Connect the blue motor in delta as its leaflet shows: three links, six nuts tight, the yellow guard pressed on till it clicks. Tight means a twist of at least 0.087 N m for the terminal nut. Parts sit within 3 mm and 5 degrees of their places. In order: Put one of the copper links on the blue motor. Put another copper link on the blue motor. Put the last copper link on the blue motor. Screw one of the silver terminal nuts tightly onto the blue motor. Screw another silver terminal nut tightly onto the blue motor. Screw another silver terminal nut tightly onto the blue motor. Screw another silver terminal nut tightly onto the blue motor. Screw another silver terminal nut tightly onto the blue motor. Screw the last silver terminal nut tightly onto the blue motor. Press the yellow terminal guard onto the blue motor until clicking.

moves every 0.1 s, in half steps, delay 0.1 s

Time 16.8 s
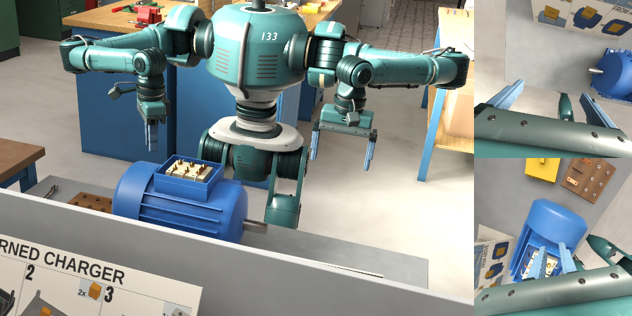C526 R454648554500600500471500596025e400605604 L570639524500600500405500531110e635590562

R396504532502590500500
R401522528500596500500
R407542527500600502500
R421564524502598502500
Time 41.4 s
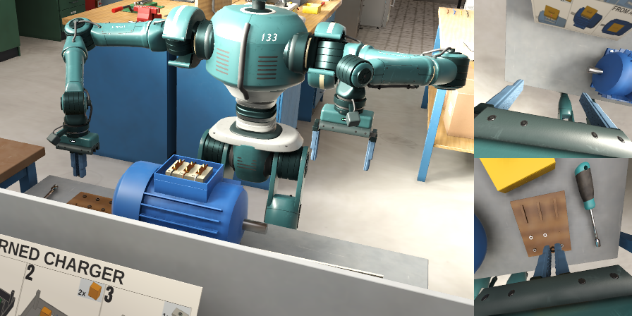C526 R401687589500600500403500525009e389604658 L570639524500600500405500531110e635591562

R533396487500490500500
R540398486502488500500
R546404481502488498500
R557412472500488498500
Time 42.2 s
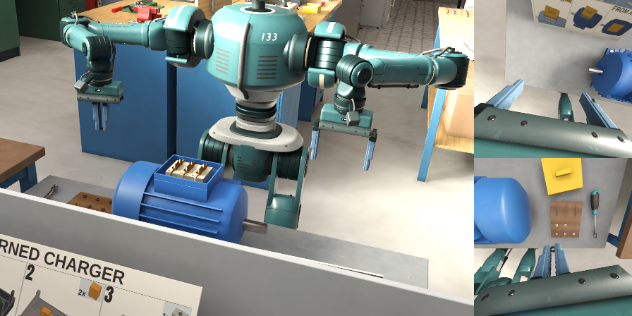C526 R423648579500600500400500507009e388600645 L570639524500600500405500531110e635590562

R594490443500486498500
R596500443500488498500
R596504443500488500500
R594506443500486500500
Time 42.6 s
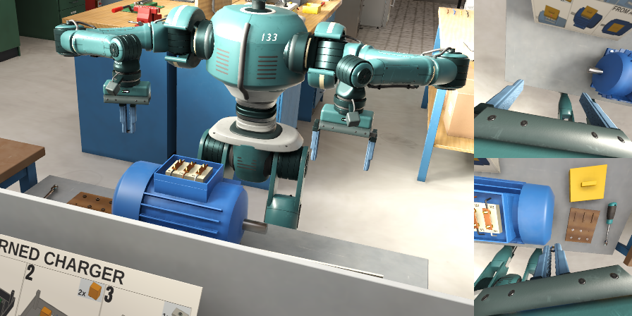C526 R443644567500600501400500497009e392600621 L570639524500600500405500531110e635591562

R594506443498488500500
R594506443498488498500
R594506443498488498500
R592506443500488500500
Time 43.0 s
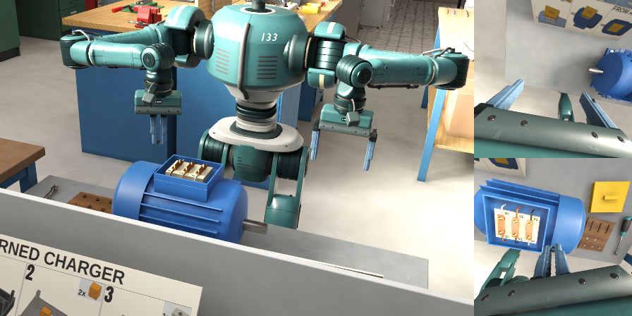C526 R464646555500600501401500487009e404601598 L570639524500600500405500531110e635591562

R592506445500488500500
R583512450498488500500
R567520458498490500500
R537526476
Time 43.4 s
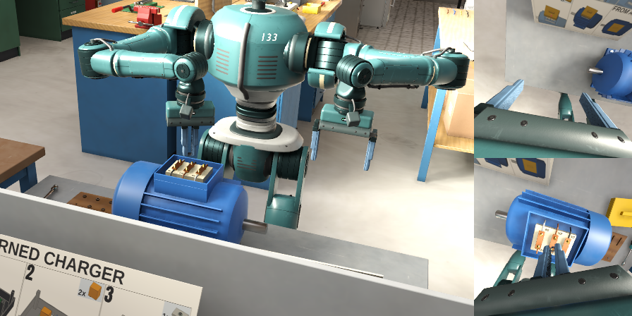C526 R483648543499600501402500478009e420602582 L570639524500600500405500531110e635591562

R511528493
R498518500
hold
hold
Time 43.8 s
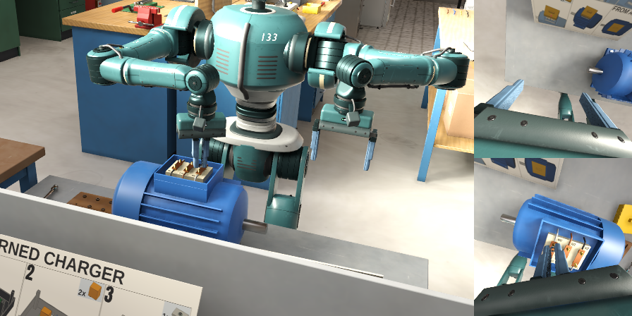C526 R488653541500600500403500476009e425604579 L570639524500600500405500531110e635591562

R498506500
R498512500
R498512500
R500508500
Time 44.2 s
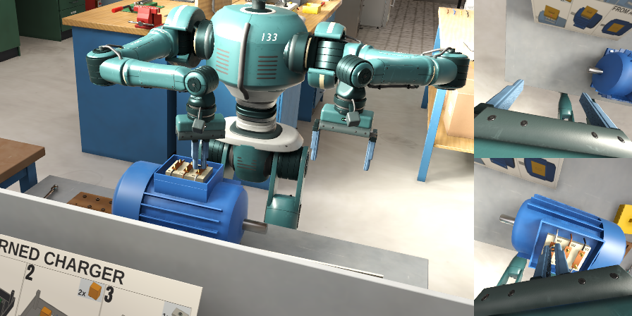C526 R488654540500600500403500476009e424605580 L570639524500600500405500531110e635591562

R500506500
R500506500500508500500
R500504500500548500500
R500502498500594500500
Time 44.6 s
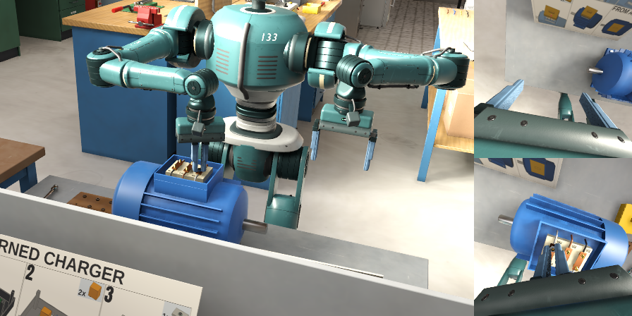C526 R488655540500600500402500479009e424606580 L570639524500600500405500531110e635591562

R500502500498616500500
R500502500498620500500
R500502500500620500500
R498502500500620500500
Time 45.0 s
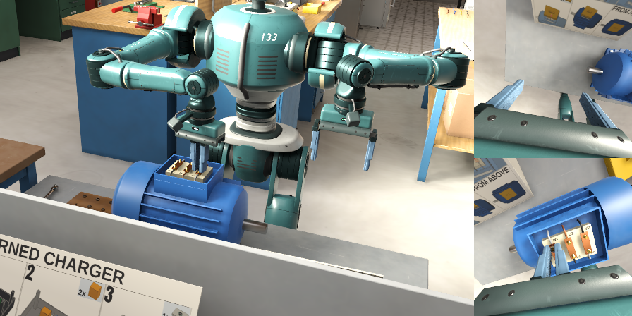C526 R488655540500600500415500553009e424607580 L570639524500600500405500531110e635591562

R498504500500620500500
R498504500500620500500
R498504500500620500500
R498504500500618500500
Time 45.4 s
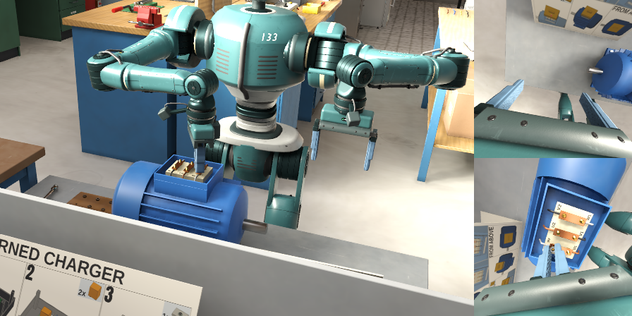C526 R488655540500600500489500599009e425608580 L570639524500600500405500531110e635591562

R498504500500618500500
R500504500500620500500
R500504500500620500500
R500504502500620500500
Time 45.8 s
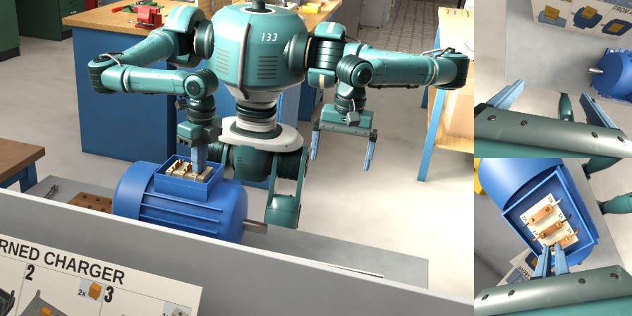C526 R488655540500600500570500571009e425610580 L570639524500600500405500531110e635591562

R500504502500620500500
R500504502500618500500
R500504502502620500500
R500504500502620500500e502496498
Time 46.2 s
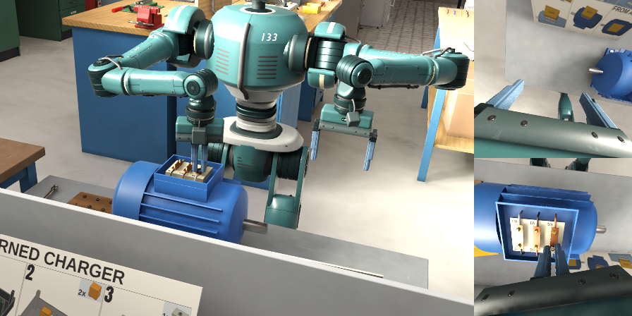C526 R488655540500600500599500490009e425613580 L570639524500600500405500531110e635591562

R500504500500618500500e498482498
R500504500500618500500
R500504500500620500500
R500504500500612500500
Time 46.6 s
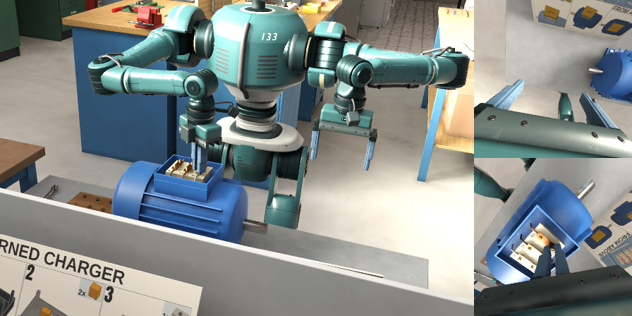C526 R488655540500600500545500411009e425612580 L570639524500600500405500531110e635590562

R500504500500570500500
hold
R500504500500504500500
hold
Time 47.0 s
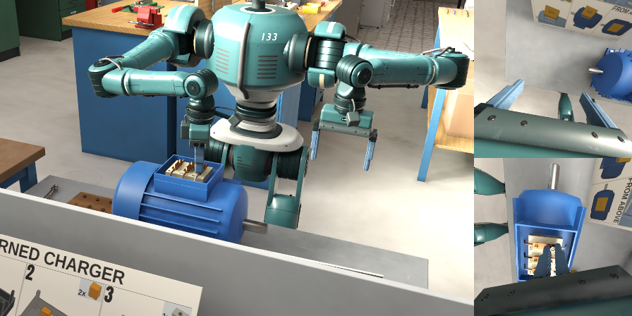C526 R488655540500600500504500400009e425613580 L570639524500600500405500531110e635590562

hold
R500504500500498500510
R500504500500498500507
hold
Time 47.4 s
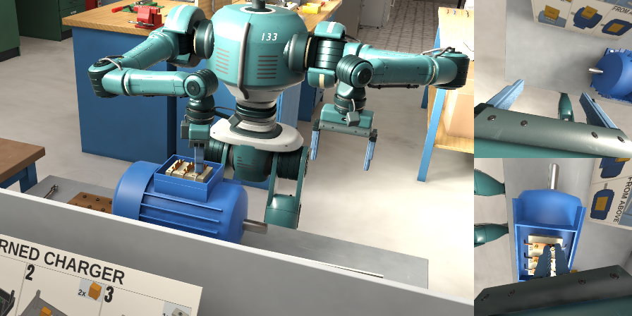C526 R488655540500600500503500400010e425613580 L570639524500600500405500531110e635590562

hold
R500498500500492500500
R500498500500452500500
R500498500500408500500
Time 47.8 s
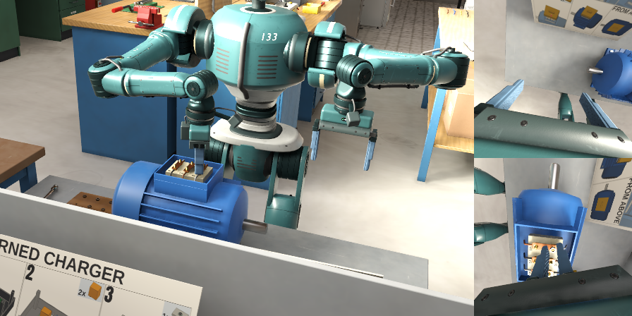C526 R488656540500600500506500400016e425613580 L570639524500600500405500531110e635590562

R500498500500386500500
R500500500500384500500
R498500500502384500500
R498500500500384500500
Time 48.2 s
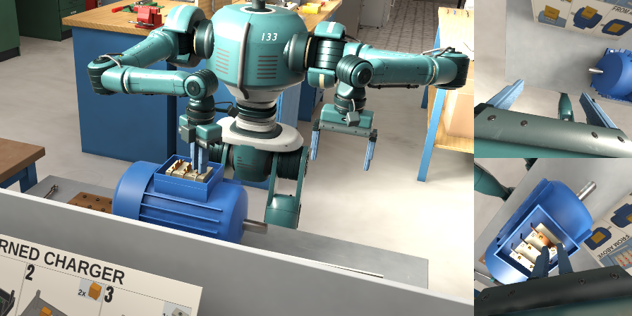C526 R488656540500600500573500432016e425611580 L570639524500600500405500531110e635590562

R500500500500382500500
R500500500500382500500
R502500500500384500500
R500500500500384500500
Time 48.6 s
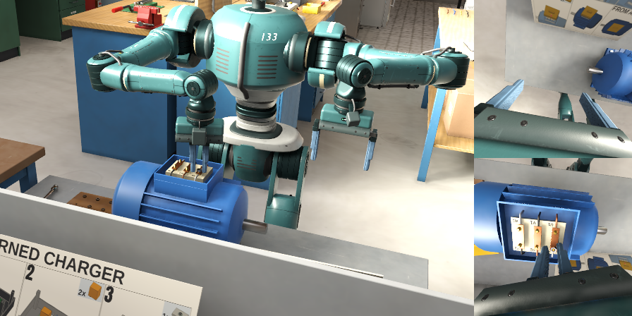C526 R488656540500600501599500513016e425608580 L570639524500600500405500531110e635590562

R500500500500384500500
R500500500500384500500
R500500500500384500500
R500500500500384500500
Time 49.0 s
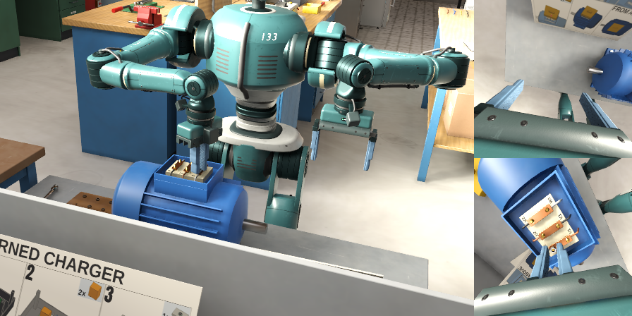C526 R488656540500600500554500584016e424607580 L570639524500600500405500531110e635590562

R500500500500384500500
R500500500500384500500
R500500500502382500500
R500500500502382500500
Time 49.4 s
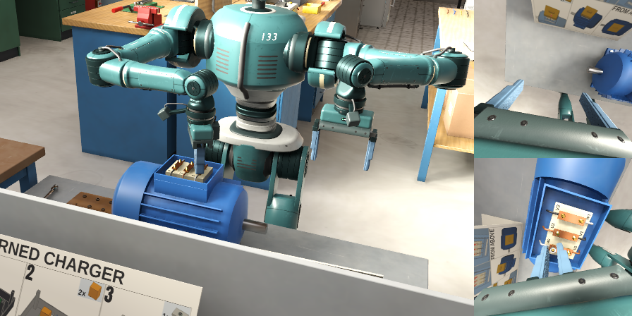C526 R488656540500600500470500596016e424605580 L570639524500600500405500531110e635590562

R500500500500384500500
R500500500500384500500
R500500500500384500500
R500500500500384500500
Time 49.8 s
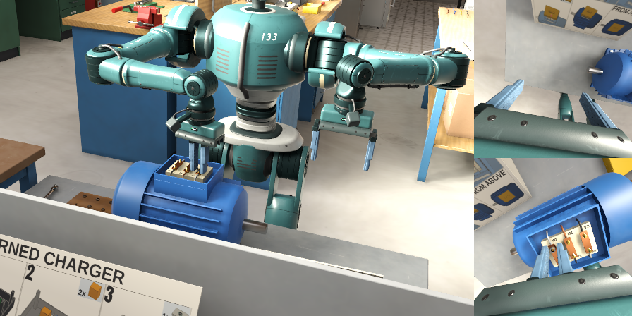C526 R488656541500600500408500538016e424604580 L570639524500600500405500531110e635590562

R500500500500384500500
R500500500500392500500
R500500500500432500500
R500500500500474500500
